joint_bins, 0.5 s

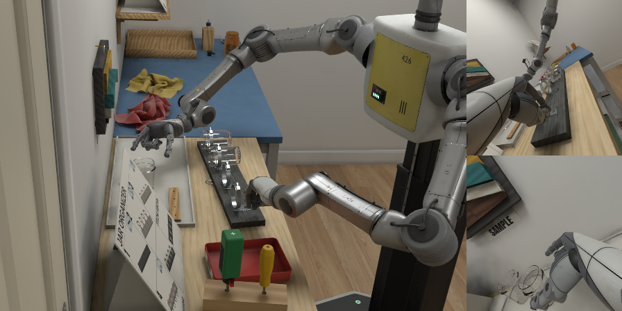R joints 30 71 -61 77 -104 -17 -99, 682 -411 120, 57 73 -37, 79 -62 0, 62, tips 10 -2 134, 16 105 135, 7 47 80, -11 43 71. L joints 38 36 -70 113 63 -25 -18, 470 -84 64, 3 -46 -89, -6 88 -47, 0, tips 20 -55 131, 24 -63 136, 6 -48 132, -11 -55 131. Torso joints 816. Camera 1207 1177 968, -41 -79 -46, -90 43 6

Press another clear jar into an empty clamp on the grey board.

127 106 139 116 138 134 104 153 128 128 128 128 128 128 128 128 128 128 128 128 128 128 128 128 128 128 128 0 128 128 128 128 128 128 128 128 128 128 128 128 128
